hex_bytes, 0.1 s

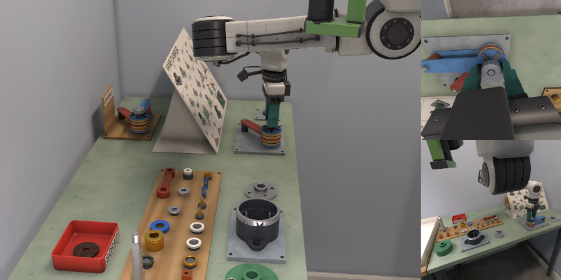R 176 649 1478, 0 100 0, 5 0 -100, 41. Base. Camera 1603, 0 44 90, 100 0 0

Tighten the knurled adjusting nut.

8008008008017FE527916800800800
